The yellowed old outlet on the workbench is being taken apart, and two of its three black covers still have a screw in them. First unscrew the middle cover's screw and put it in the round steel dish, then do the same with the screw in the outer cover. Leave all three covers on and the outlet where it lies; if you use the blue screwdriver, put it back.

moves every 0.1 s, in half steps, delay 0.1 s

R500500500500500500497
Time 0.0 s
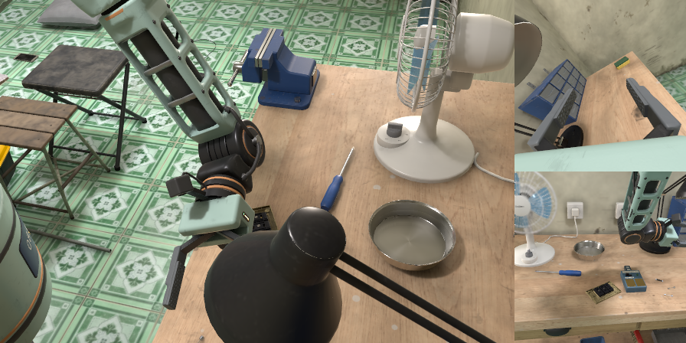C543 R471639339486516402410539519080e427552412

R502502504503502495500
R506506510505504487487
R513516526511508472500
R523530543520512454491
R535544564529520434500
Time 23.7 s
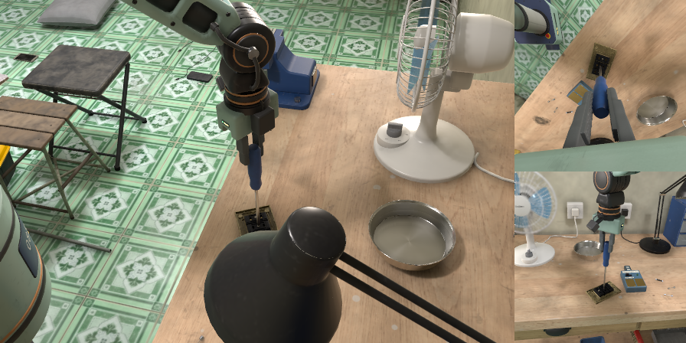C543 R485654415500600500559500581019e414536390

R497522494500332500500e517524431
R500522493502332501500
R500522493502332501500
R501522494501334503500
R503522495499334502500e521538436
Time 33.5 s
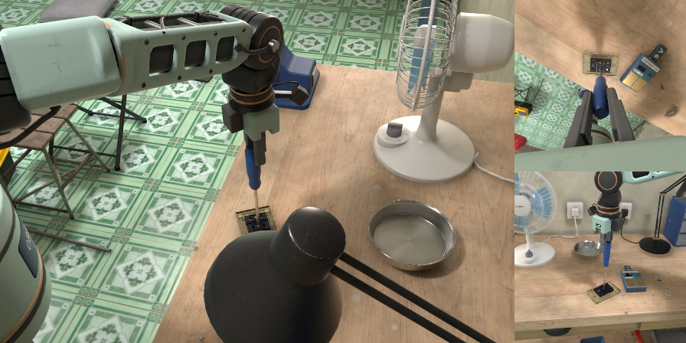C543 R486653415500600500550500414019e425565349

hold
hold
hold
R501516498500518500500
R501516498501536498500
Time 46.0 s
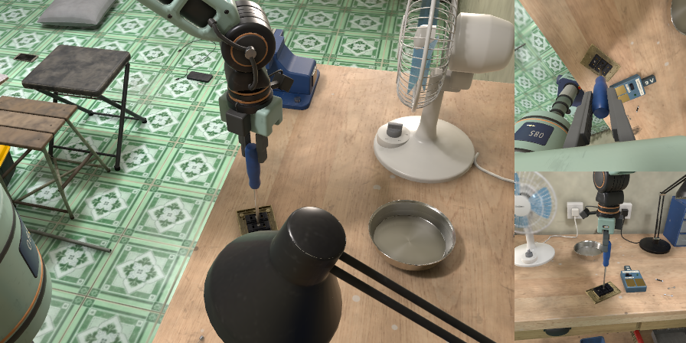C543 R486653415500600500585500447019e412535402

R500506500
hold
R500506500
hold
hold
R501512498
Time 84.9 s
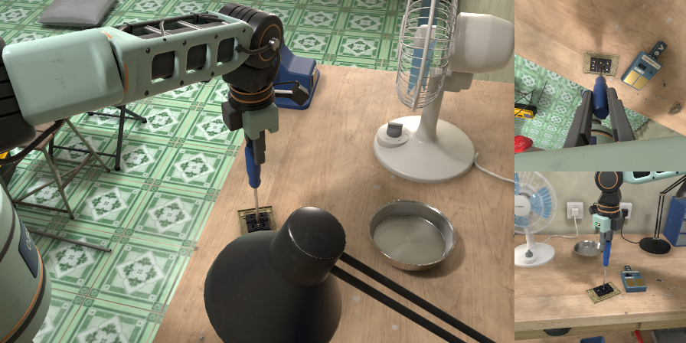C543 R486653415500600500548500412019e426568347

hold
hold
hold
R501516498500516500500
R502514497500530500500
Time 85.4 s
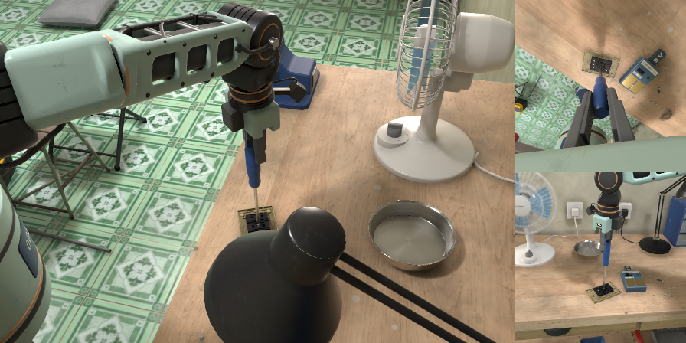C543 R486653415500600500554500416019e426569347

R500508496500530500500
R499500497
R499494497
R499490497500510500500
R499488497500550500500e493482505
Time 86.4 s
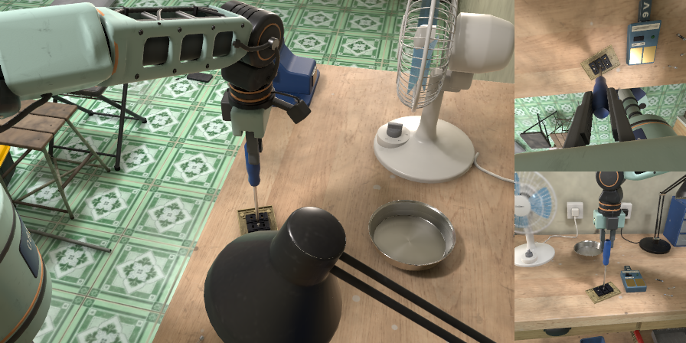C543 R486652414500600500472500404019e423561350

R496498495498660499500
R495498497500660500500e482450543
R494498499500660500500
R494498499500660500500
R494498499500660500500e483454550
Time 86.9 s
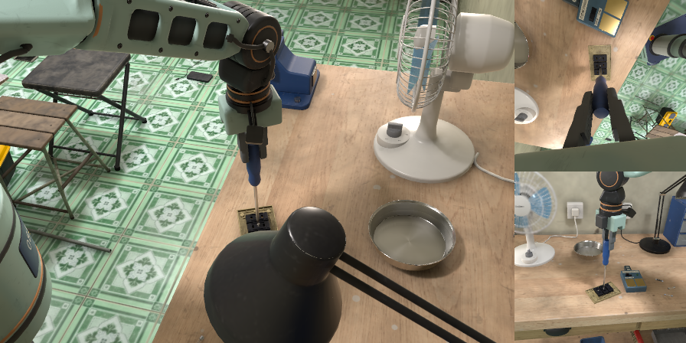C543 R486652413500600500402500481019e420551359

R493498500500660500500
R494498503500660500500
R495498504500660500500e486464557
R497498505498660499500
R497498505498660499500
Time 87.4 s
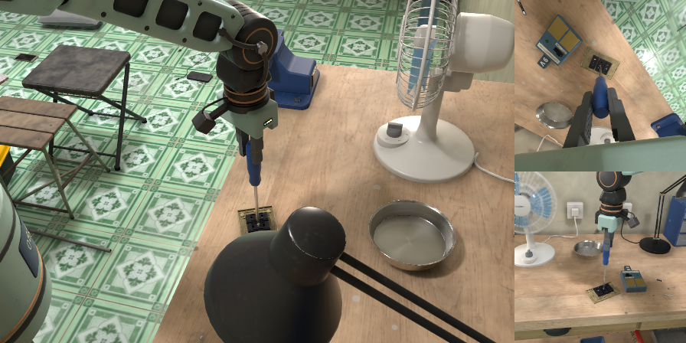C543 R485652413500600500438500579019e417542370

R498498503500658500500e488474558
R499496506500658500500
R501496505500658500500
R502498504500660500500e491484555
R504498505498660499500
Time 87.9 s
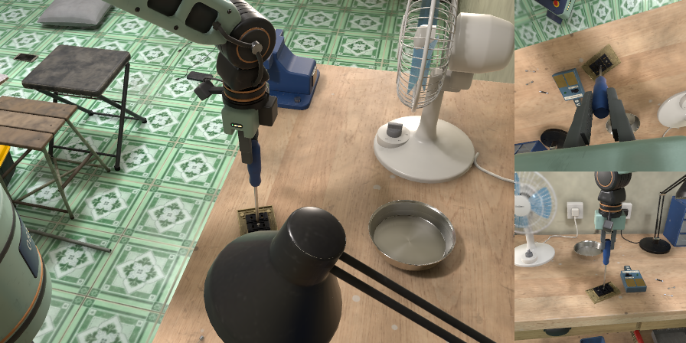C543 R484652414500600500541500591019e414537381

R505498503498660499500
R505498503500660500500e495492553
R505498503500660500500
R504498500500660500500
R504498498498652499500
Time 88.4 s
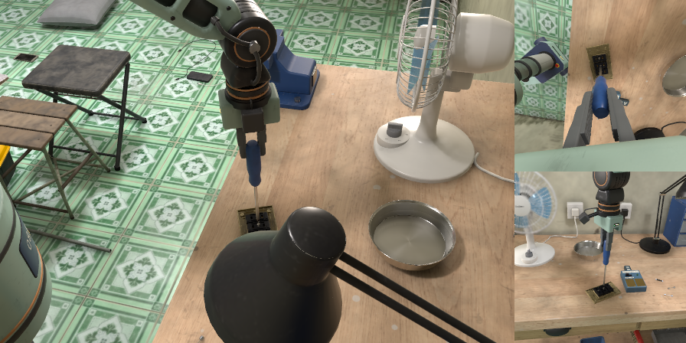C543 R485652415500600500600500505019e413535392

R503500499498610499500
R503502499498564499500
R501508498e504504500
R501514498e507506495
hold
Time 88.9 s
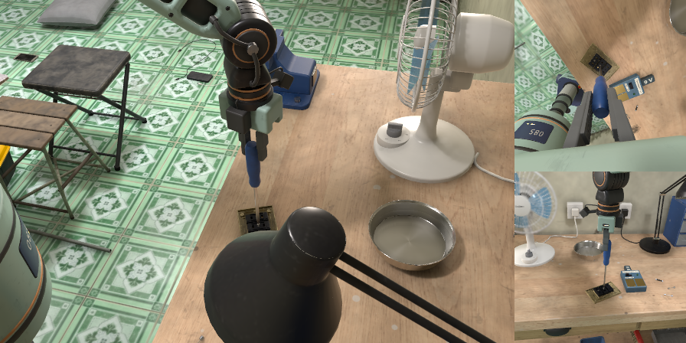C543 R486652415500600500585500448019e412535399

R498508499
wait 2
R498502499
R500498500
hold
R499498502
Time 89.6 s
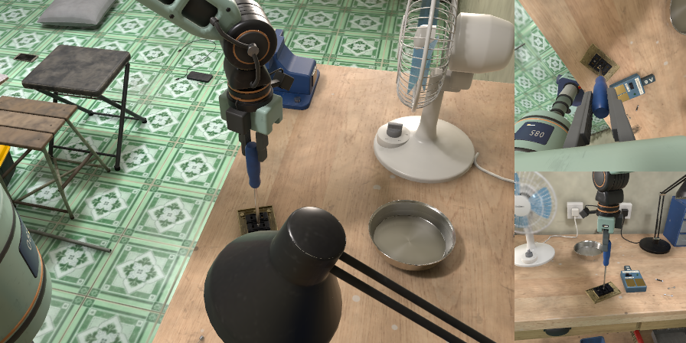C543 R486652415500600500585500447019e413535399

R499500502
hold
R499504502
R498506499
R498506499
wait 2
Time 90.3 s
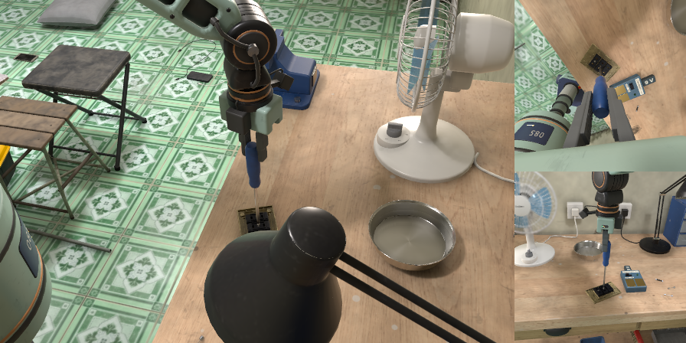C543 R486653415500600500585500447019e413535399

R499512497
R499516497500492500500
R498516499500450500500
R497516498500402500500
R496516500500362500500e512510451
R494516499500342500500e512512442
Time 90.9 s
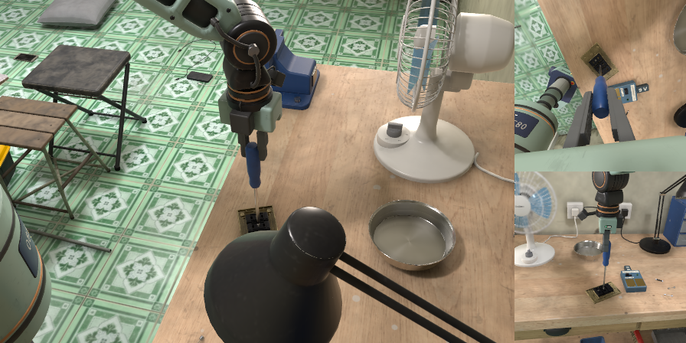C543 R486653415500600500597500474019e413535397

R493516496500336500500e513514438
R493516496502334501500e513516438
R494516494502334501500e513518438
R495516493500334500500e515522437
R497516494500334500500
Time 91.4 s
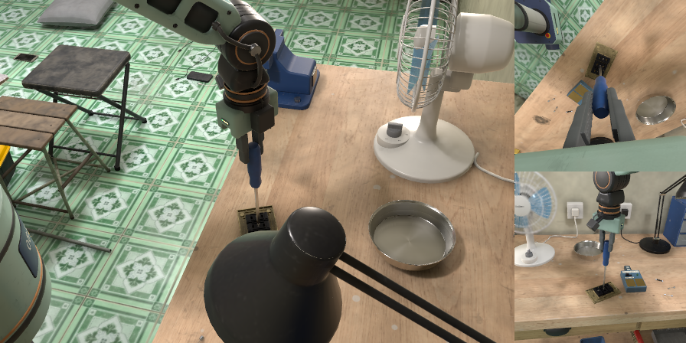C543 R485653415500600500567500574019e414537386

R498516492500334500500
R500516493499334502500
R501516491499334502500e519536435
R502518492500334500500e518540432
R502518492500334500500e519546430
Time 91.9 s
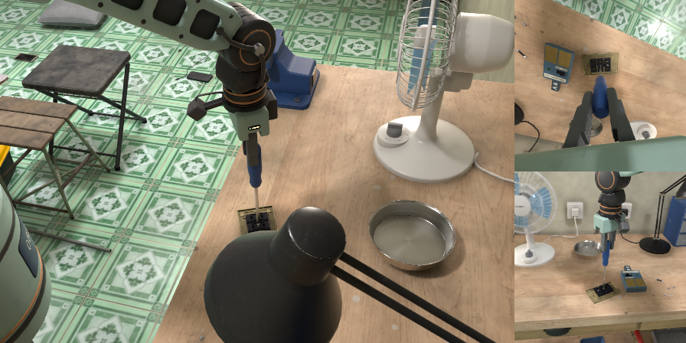C543 R484653414500600500462500593019e416540375

R504518493500334500500e520548433
R505518496500334500500e522552439
R506518497499332502500e522554441
R506518497499332502500e523556444
R505518499500334500500e522558446
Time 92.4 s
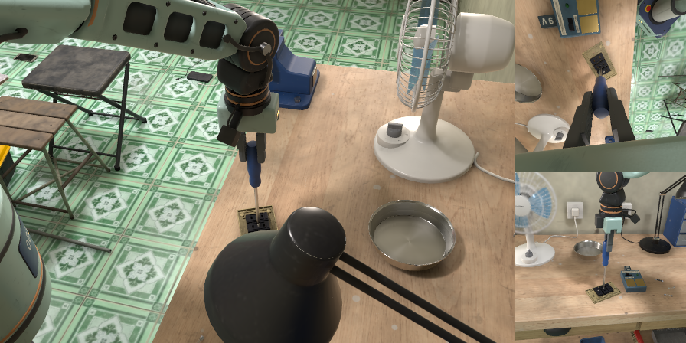C543 R485653413500600500400500506019e419548362

R505518499500334500500e520558449
R504518500500334500500e521562452
R505518503500334500500e520562456
R505518503500334500500e520562461
R502518504500334500500e518560464
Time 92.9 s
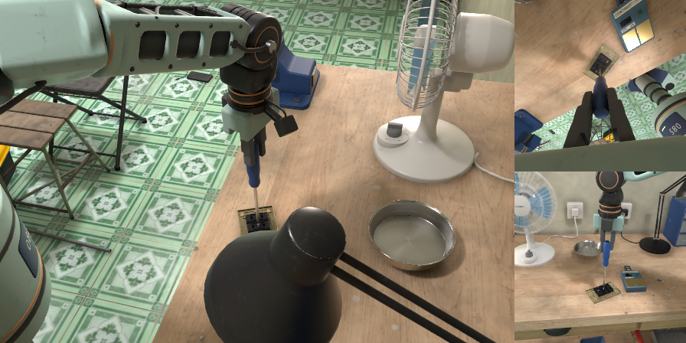C543 R486653414500600500462500408019e424560351

R501518503500334500500e517560466
R500518504500342500500e515558470
R499518502500384500500
R500518500500432500500
hold
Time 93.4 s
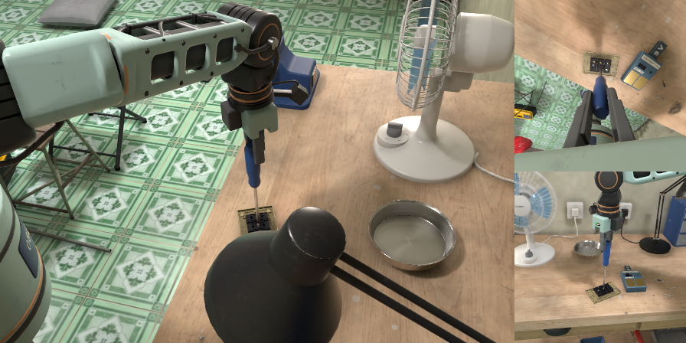C543 R486653415500600500548500412019e426568347

hold
hold
hold
R501518498500516500500
R501516498500530500500
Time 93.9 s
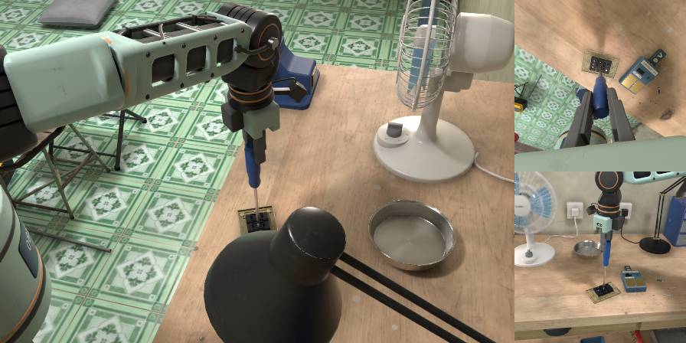C543 R486653415500600500554500416019e426569346

R501508498500530500500
R501500498
R501494498
R499490497500510500500
R499488497500550500500e494482506
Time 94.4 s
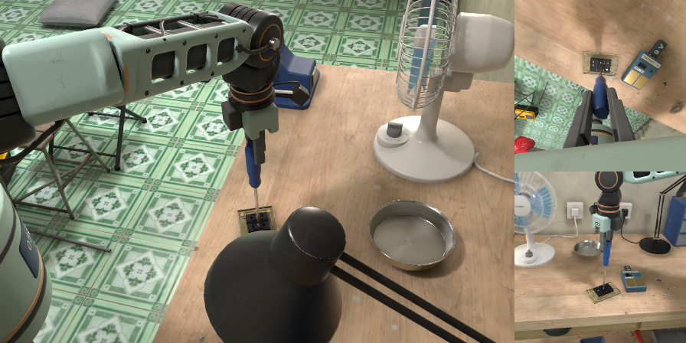C543 R487653415500600500541500409019e425568347

R499492497500596500500e491468516
R499496497500634500500e489458524
R499498495500652500500
R496498495498658499500e484448532
R496498495498660499500
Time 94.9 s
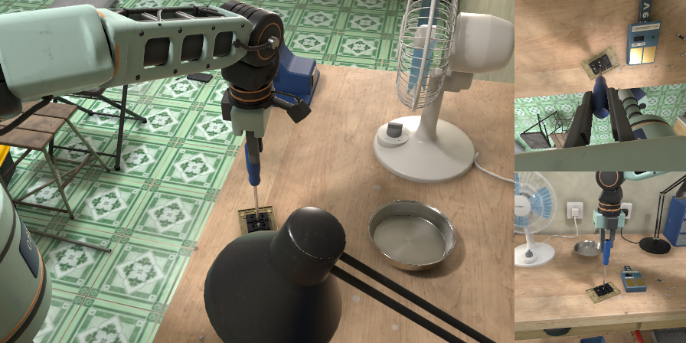C543 R486652414500600500472500404019e424562350

R496498495500660500500
R496498495500660500500e482448543
R493498496500660500500
R494498499500660500500e482454547
R493498500500660500500
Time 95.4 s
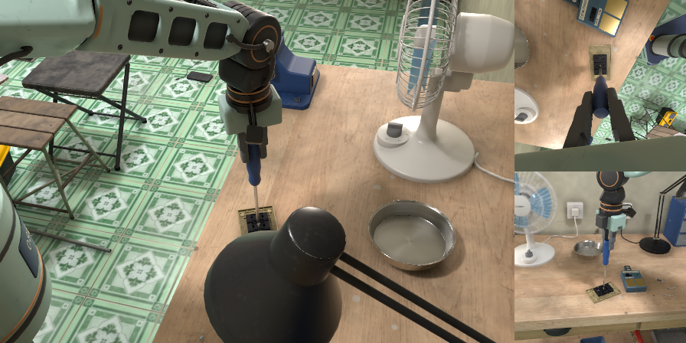C543 R486652413500600500402500481019e420551358

R495498501500660500500
R494498503500660500500e484460556
R495498504500660500500
R495498504498660499500
R497498505500660500500e488468558
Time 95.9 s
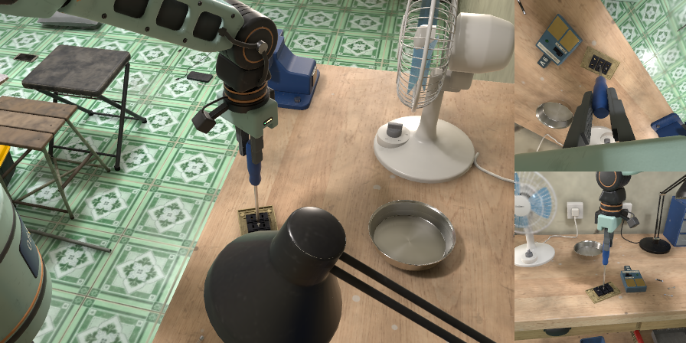C543 R484652414500600500438500579019e417543369

R497498505500658500500
R500498504500658500500
R501498503500660500500e490480557
R503496506500660500500
R504496505498660499500
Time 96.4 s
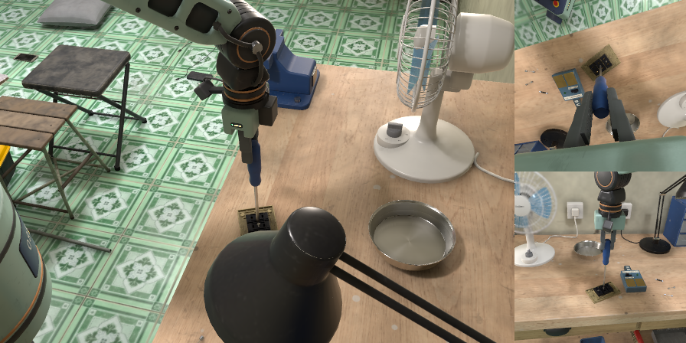C543 R484652415500600500541500591019e415537381

R504498505498660499500e493488556
R505498503500660500500
R504498500500660500500
R505498499500660500500
R504498500500650500500
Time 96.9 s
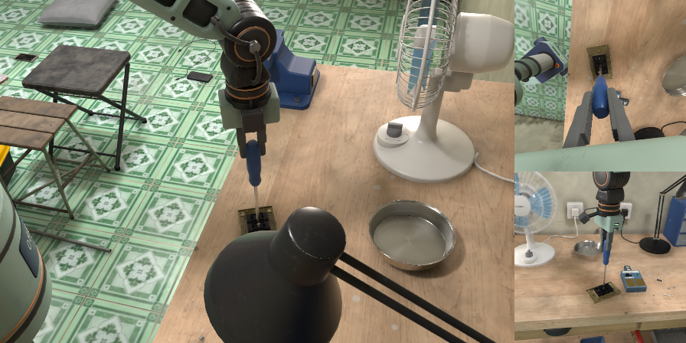C543 R485651415500600500600500505019e413535392

R504500500498610499500e497498533
R503502499498564499500
R501508498
R500514500
hold
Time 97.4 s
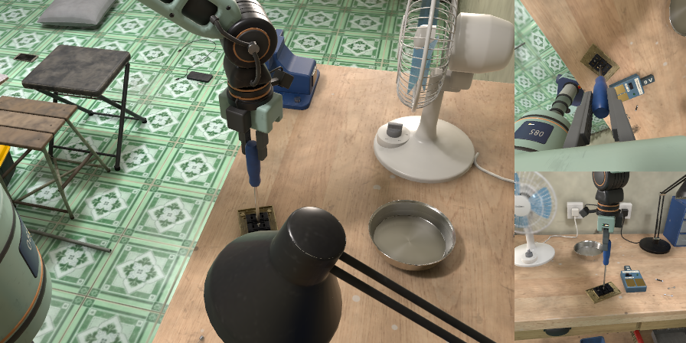C543 R486652415500600500585500448019e413535398

R498508499
R498506499
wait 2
R498512499
R499516497500492500500
R498516499502450501500
R496516500502400501500
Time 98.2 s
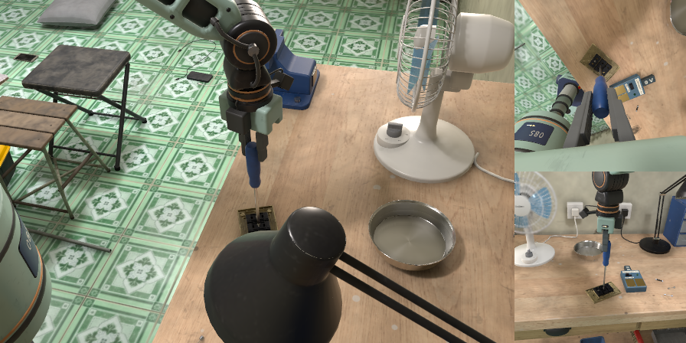C543 R486653415500600500585500448019e413535398

R494516499500360500500
R494516499500342500500e511512444
R492516498500336500500e513514438
R493516496500334500500
R494516494502332501500
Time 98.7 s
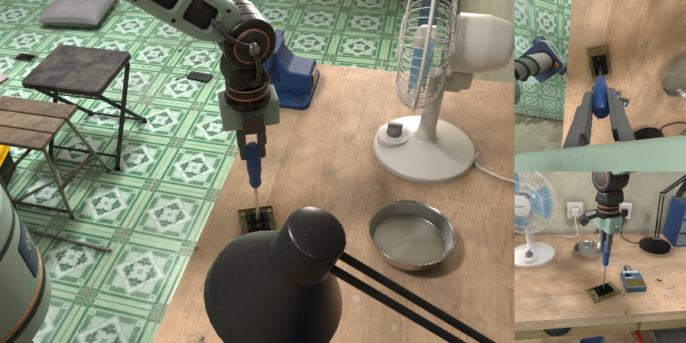C543 R485653415500600499596500527019e414536391

R495516493500332500500
R497516494499332502500e516528436
R498516492499334502500e517530431
R500516493499334502500
R501516491501334503500
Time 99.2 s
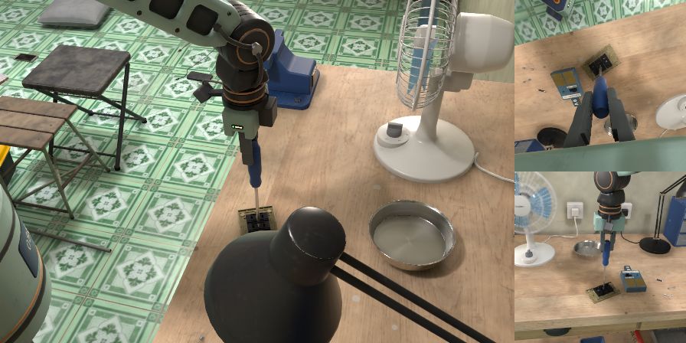C543 R484653414501600500517500599019e416539379

R502516492499332502500
R502516492500332500500e520546433
R504516493500332500500e520550433
R506516494500334500500e520554433
R506516497499334502500e523556440
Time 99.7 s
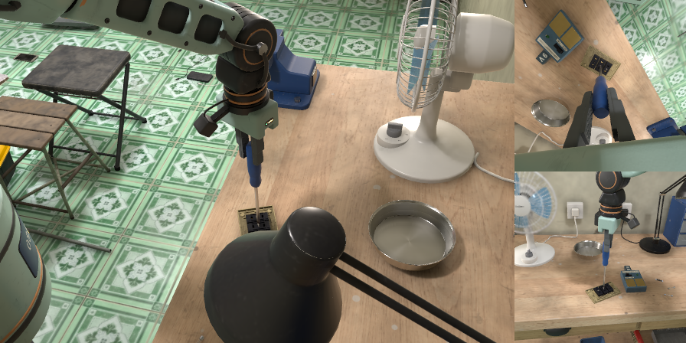C543 R485653413501600500412501548019e419547364

R506516497499334502500
R505516499500334500500
R505516499502332501500e520560449
R504516500502332501500e521562452
R505516503500332500500e521564455
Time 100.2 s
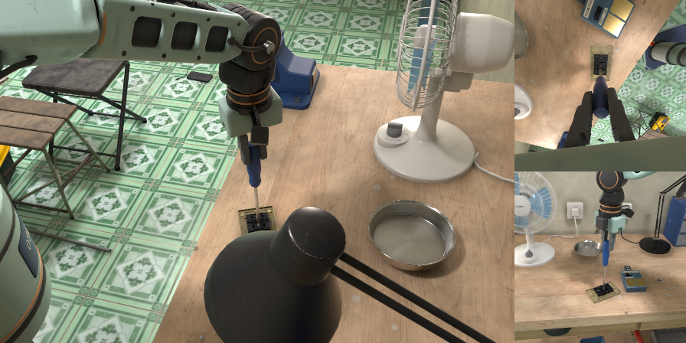C543 R486653413500600500412500452019e422554356

R502516504500334500500e519564458
R502516504500334500500e519562463
R501518503500334500500e517562466
R501518503502342501500e515558470
R499518502500382500500e510544478
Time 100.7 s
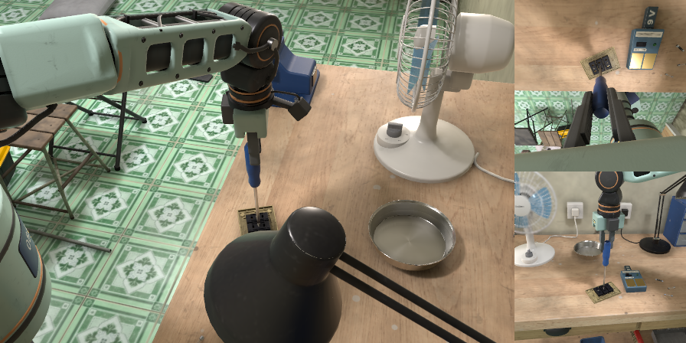C543 R486653414500600500506500400019e425565349

hold
hold
hold
hold
hold
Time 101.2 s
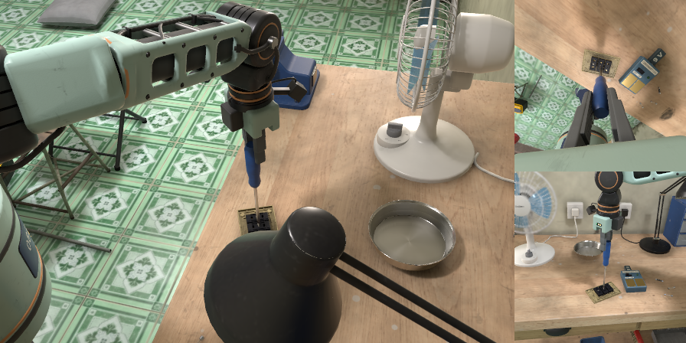C543 R486653415500600500553500415019e426569346

R501518498500514500500
R502516497500528500500
R502508497500528500500
R501500498
R501494498
